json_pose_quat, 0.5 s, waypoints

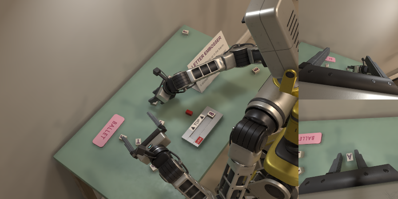R 545 111 54, 61 16 -78, 26 -97 0, 38. L 380 380 300, 93 -35 -11, -28 -87 41, 110. Base. Camera -185 870 1445, 42 -42 -80, -79 -61 -9
{"right": {"position": [0.545, 0.111, 0.054], "rotation": [0.042, -0.935, -0.122, -0.331], "gripper": 0.038}, "left": {"position": [0.380, 0.380, 0.300], "rotation": [0.256, 0.744, 0.024, 0.616], "gripper": 0.110}, "base": [0.000, 0.000, 0.000]}

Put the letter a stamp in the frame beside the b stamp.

{"right": {"position": [0.546, 0.111, 0.024], "rotation": [0.037, -0.936, -0.107, -0.332]}}
